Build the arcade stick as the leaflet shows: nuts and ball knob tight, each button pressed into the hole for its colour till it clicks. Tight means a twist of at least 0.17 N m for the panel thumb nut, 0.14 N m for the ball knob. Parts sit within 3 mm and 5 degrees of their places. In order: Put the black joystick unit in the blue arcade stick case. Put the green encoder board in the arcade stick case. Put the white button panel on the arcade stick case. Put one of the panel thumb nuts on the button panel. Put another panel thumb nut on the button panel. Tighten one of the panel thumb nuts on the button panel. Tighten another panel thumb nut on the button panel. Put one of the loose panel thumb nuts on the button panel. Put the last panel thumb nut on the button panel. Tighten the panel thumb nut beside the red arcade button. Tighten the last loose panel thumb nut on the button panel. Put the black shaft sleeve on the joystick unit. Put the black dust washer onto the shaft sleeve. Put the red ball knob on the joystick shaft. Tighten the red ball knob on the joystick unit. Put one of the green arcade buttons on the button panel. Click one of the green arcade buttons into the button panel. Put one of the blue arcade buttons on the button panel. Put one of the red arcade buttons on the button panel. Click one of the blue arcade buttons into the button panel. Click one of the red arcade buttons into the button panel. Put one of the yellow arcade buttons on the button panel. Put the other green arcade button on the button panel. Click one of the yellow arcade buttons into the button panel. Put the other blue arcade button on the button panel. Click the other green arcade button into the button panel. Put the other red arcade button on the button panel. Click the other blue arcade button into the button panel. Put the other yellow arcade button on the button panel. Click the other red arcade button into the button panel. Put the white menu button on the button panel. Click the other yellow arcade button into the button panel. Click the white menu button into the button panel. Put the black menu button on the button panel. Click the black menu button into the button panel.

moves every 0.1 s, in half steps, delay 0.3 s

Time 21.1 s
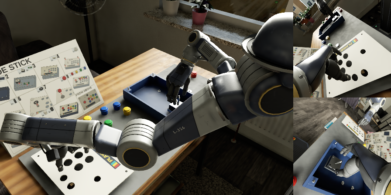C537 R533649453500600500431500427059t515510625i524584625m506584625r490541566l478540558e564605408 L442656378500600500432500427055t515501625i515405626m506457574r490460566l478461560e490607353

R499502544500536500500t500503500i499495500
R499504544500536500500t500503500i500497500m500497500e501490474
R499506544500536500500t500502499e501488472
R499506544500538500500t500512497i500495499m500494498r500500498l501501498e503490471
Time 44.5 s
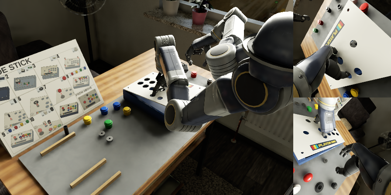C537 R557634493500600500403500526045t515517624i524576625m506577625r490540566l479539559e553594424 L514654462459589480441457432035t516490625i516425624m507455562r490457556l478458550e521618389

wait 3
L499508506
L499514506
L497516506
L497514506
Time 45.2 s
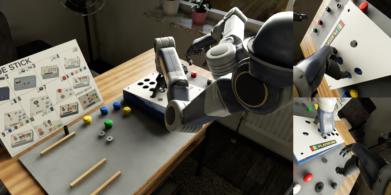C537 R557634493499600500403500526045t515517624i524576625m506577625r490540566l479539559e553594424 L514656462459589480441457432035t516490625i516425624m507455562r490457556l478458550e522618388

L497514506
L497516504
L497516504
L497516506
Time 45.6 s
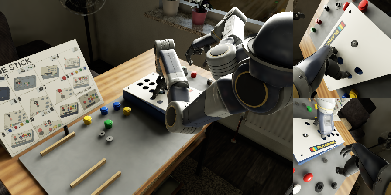C537 R557634493499600500403500526045t515517624i524576625m506577625r490540566l479539559e553594424 L514658462459589480441458432035t516490625i516425624m507455562r490457556l478458550e522619388

L497514506
L497518506
hold
L497512506
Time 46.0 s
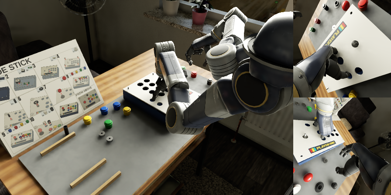C537 R557634493499600500403500526045t515517624i524576625m506577625r490540566l479539559e553594424 L514660462459589480441458432035t516491625i516425624m506455561r490457556l478458550e522619387

hold
hold
R492524497500504500500t500504501i500497501m500495500 L497506504t500476497i501513499
R485548490500506500500t500505501i500496501 Lt500492500i500504500m500500501
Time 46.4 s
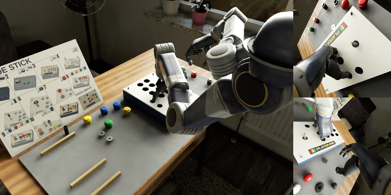C537 R557634493500600500403500526045t515517624i524576625m506577625r490540566l479539559e553594424 L514662462459589480441457432035t516491625i516425625m506455561r490457556l478458550e522619387

R478568483500508498500t500501500i500499500m500499500 Lt500501500i500499500m499500500
R476578481500510498500t500508498i499496499m500496499r500500499e516512432 Lt500502500i500499500m499500500
R480572484500508500500t500501500i500498500m500499500r500501500e515508440 L497504504t500503500i500498500m500499500
R484560488500506500500e514506450 L497504504502500496500t500504500i500498500m501500500
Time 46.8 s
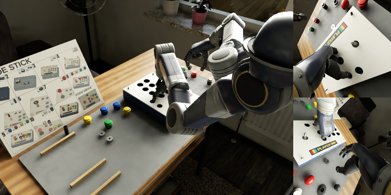C537 R555641491500600500404500529038t515520625i524574626m506572625r490540566l479539559e554595421 L514662462459589480441457432037t516491625i516423625m506456561r490457556l478458550e522619387

R489544495500504500500r500500501e511504458 L497502506501500494500t500509499i500487500m501501505r500502504l500501504
R494532501e510504469 L497502506503502494500t499509499i499481500m500500508l500501503
R496522502 L499502506505502491500t499506499i499482499m500500508r500502507l501502506
R496514502500500500500 L499502506505500489500t499502500i500495500m500500506r500501504l501501502
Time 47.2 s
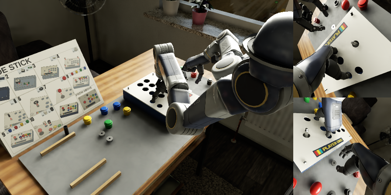C537 R552655487500600500406500534035t515522625i524572626m506571625r490541566l479539559e557598413 L514662462461590480440459431044t516495625i516419625m507455561r490457556l478458551e522619387

L497502506505500489500i500502500m500501505r500500504l500500502
L497502506505502489500i500504501m500500504r500500502l500500502
L497500506506502485500r500500502
R497506504 L497500506508500483500r500500502
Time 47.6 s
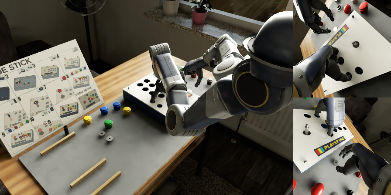C537 R552658487500600500406500534035t515521625i524572626m506571625r490540566l479539559e558599412 L514661462466593483438465430060t515503624i515400625m507456570r490459562l478460556e522620386

L497500506508500481500l501500502
L497498506510502479500r500501501
R496504502 L497498506510502479500
L497500506510500479500
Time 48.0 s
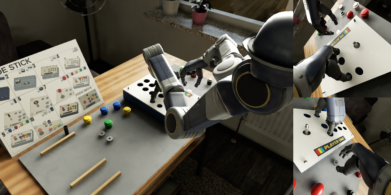C537 R552658487500600500406500534035t515521625i524572626m506571625r490540566l479539559e558599412 L515660463478597489434477429058t515503624i515404626m507456574r490459565l478461558e522620385

L495502507510500479500
L495498507508500483500
L497484506503500490500
L498466502t500495500i500503500
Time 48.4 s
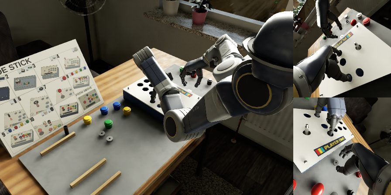C537 R552658487500600500406500534035t515521625i524572626m506571625r490540566l479539559e558599412 L515658463494600497431493428058t515503624i515404626m507456574r490460566l479461559e521621383

L507448491500500500500t500487500i500511500
L514440480500496500500
L519438474t500488500i500510500
L521440471498496500500t500496500i500510500
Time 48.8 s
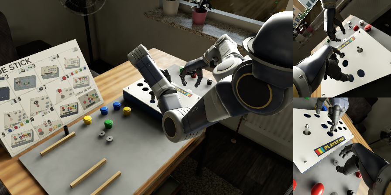C537 R552658487500600500406500534035t515521625i524572626m506571625r490540566l479539559e558599412 L516652463500600500431500428054t515500624i515406626m507456574r490460566l479461559e520620383

L517456476498496500500t500493500i500506500r500500499
L514474482498496498500t500499500i500501500r500499500
L507488491t500497500i500502500
L500500500500500500500t501496500i501508499
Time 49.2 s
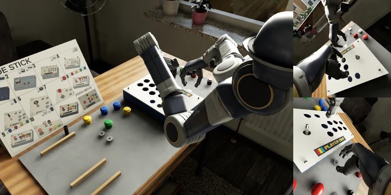C537 R552658487500600500406500534035t515521625i524572626m506571625r490540566l479539559e558599412 L520639457500600500433500426035t515488624i515419626m507456574r490460566l479461559e522622380

Lt501484497i502520496m500500497r500500498l500500498
L497504506t500499500i500499500m500500501r500501500l500501500
hold
Lm500500502r500500501l500500501
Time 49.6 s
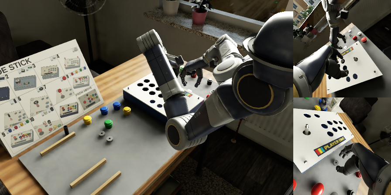C537 R552658487500600500406500534035t515521625i524572626m506571625r490540566l479539559e558599412 L523635453500600500434500425026t515483624i516427625m507456574r490459566l479460559e522623379

L499504506
hold
hold
L497504506
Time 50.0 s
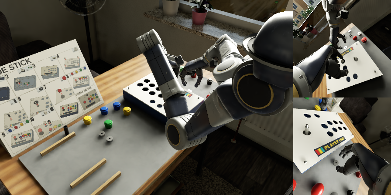C537 R552658487500600500406500534035t515521625i524572626m506571625r490540566l479539559e558599412 L522635453500600500434500425028t515482624i515424626m507456574r490460566l479461559e522623379

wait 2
Lt500501500i500498500
Lt500507501i501491501m499500511
Lt500517501i504483501m498487533
Lt500522500i507476499m499457547
Lt500521498i506483499m501443537
Lt500514498i505489498m502458516
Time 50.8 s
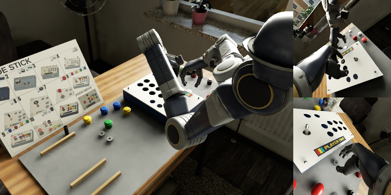C537 R552658487500600500406500534035t515521625i524572626m506571625r490540566l479539559e558599412 L523635454500600500434500425031t515485625i515420626m506457577r490460566l479461559e522623379

Lm501477501
Lt500503499m500490499
hold
hold
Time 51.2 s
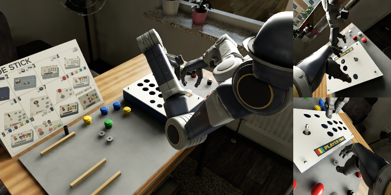C537 R552658487500600500406500534035t515521625i524572626m506571625r490540566l479539559e558599412 L523635454500600500434500425090t515508624i522397625m506409626r490460566l479461559e522623379

hold
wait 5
R497506504 L494504503t500497501i500502501m500501500
R497520504 L476510489500496500500t500485502i500513501m500509500
R496536502 L454516473500490500500t500483501i500515501m500512500
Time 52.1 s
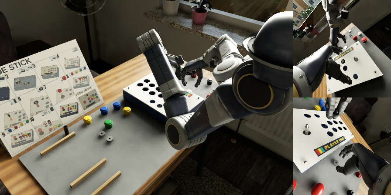C537 R552658487500600500406500534035t515521625i524572626m506571625r490540566l479539559e558599412 L523635454500600500434500425096t515513623i524394624m506394625r490460566l479461559e522623379

R494542503 L432522458500486500500i500512500m500512500
R496540502 L419526449498484498500t500490500i500510500m500512500
R496532502e507502477 L415530446498484498500t500486500i500512500m500512500
R497522504t500506500i500495500m500495500 L415530444500482500500t500485500i500511500m500512500
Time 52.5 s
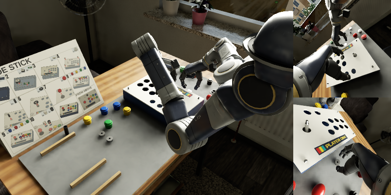C537 R552663487500600500406500534035t515521625i524572626m506571625r490540566l479539559e559601412 L516636449500600500438500421076t515497625i524408626m506404625r490460566l479461559e522624377

R497514504t500507500i500494500 L413530444500482500500t500488500i500511500m500512500
Rt500507500i500494500m500495500 L415530444498482500500t500498500i500505500m500511500
Rt500506500i500494500m500495500 L415530446498482500500t500498500i500505500m500505500
R497506504t500504498i500497499m500498499 L415532446500484502500
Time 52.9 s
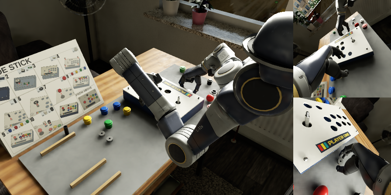C537 R551668487500600500406500534030t515524625i524569626m506569626r490540566l479539559e560602413 L498642435501600500450501414047t515482624i524421626m506419625r490460566l479461559e522627369

Rt501513496i499493498m500493498r500500498l500500499 L413534446500484502500t501488498i499507499m500504499r500500498l500500499
Rt501520493i498491497m500491496r500500497l500500497 L415536448500482500500t500497499i500503499m500503499r499500500l501500500
Rt502528489i498486495m499486494r500500497 L428534456500484500500t500501500i500499500m500501500r500500501
Rt503528488i498486495m499485493r500500497l501500497 L446532466498488500500l500500501
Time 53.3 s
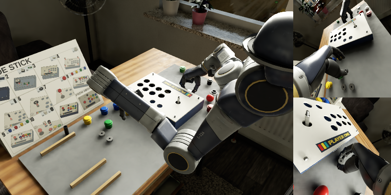C537 R551668487500600500406500534019t516530624i524563625m506565625r490540566l479539559e560602413 L480648422500600500461500408037t515479624i524428626m506426625r490460566l479461559e521627365

Rr500500497 L468530482498494500500t500503501
Ri497486495r500500497l501501498 L483530496500496500500
R497500504r500500497l500500498 L492524503
R497492504 L495514505
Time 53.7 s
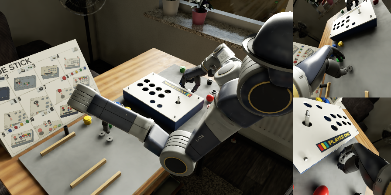C537 R551668487500600500406500534015t516533623i524562625m506564625r490540562l479540556e561603413 L467655412501600500471500404034t515477624i524428625m506428625r490460566l479461560e517626362

R496482502t502527489r500501497l500500498 L497508504
R498474502
R498472504 L497506504
R499474506r500501499l500501499
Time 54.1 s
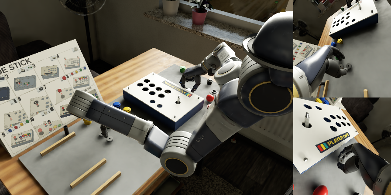C537 R551666487500600500406500534015t516533623i524562625m506564625r490540559l479540554e560602413 L466658411501600500473500404035t515478625i524428625m506428625r490460566l478461560e517626362

R497486504
R497498504
Rr499501499l500501499
hold
